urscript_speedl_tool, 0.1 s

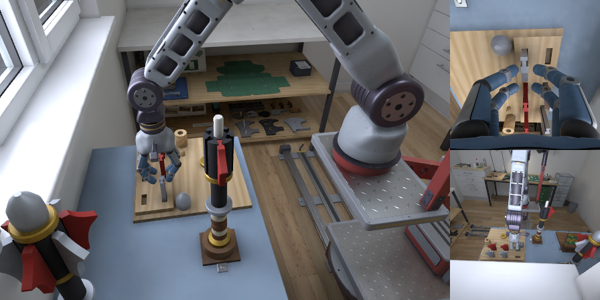R -167 594 630, 1 100 0, -98 1 -17, 23, tips 18 -18 147, 18 21 146, -18 19 147, -18 -20 147. Base. Camera 686, 0 63 78, 100 -1 0

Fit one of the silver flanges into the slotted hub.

speedl(in_tool([0.000, 0.001, 0.008, 0.00, 0.00, 0.00]), a=5)
rq_move(226)
set_thumb([0.000, 0.021, 0.000])
set_index([0.000, -0.012, 0.000])
set_middle([0.000, -0.015, 0.000])
set_ring([0.000, 0.015, 0.000])
set_base([0.000, 0.000, 0.00])
